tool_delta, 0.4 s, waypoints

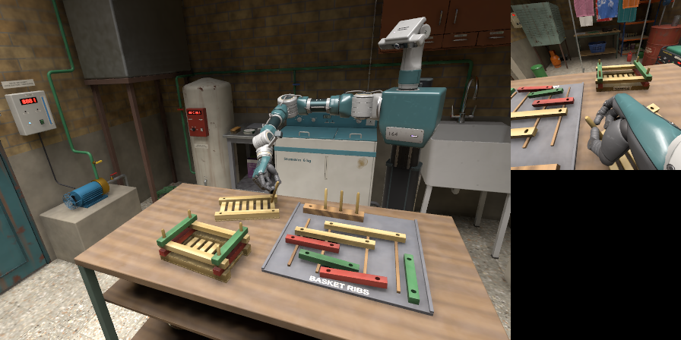R 47 456 913, 48 77 -42, -68 3 -73, 0, tips 18 35 107, 19 55 108, 6 44 66, -9 40 59, -20 37 56. Base. Camera 1427, -2 38 93, 100 6 0

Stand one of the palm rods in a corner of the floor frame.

R506511495490533510500t501506497i501495497m500500500r500500500l501500500
